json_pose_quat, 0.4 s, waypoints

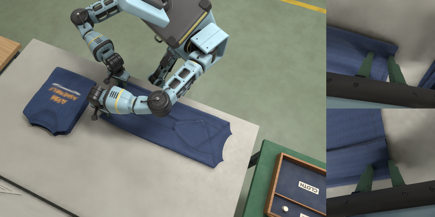R 403 -31 822, 0 1 -100, 43 -90 -1, 33. L 579 61 819, 0 0 -100, 42 -91 0, 32. Base. Camera 666 644 1980, -27 -31 -91, -76 65 0
{"right": {"position": [0.403, -0.031, 0.822], "rotation": [0.007, -0.975, -0.220, -0.001], "gripper": 0.033}, "left": {"position": [0.579, 0.061, 0.819], "rotation": [0.002, 0.977, 0.213, 0.001], "gripper": 0.032}, "base": [0.000, 0.000, 0.000]}

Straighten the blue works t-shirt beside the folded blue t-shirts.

{"right": {"position": [0.404, -0.030, 0.815]}, "left": {"position": [0.579, 0.062, 0.813], "rotation": [0.002, 0.977, 0.212, 0.001]}, "base": [0.000, 0.000, 0.001]}
